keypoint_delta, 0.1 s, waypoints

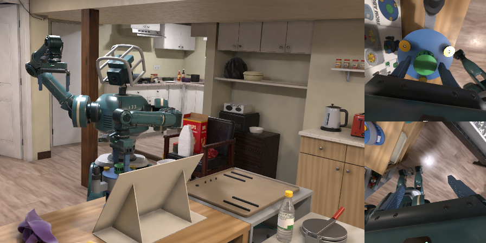R -584 185 1695, 0 100 0, -100 0 -8, 110. L -230 467 1456, 0 100 0, -65 0 76, 70. Base. Camera 652, 1 18 98, 100 -5 0

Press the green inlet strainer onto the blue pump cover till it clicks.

R500501500 L500499501497501502503500495 B500500500
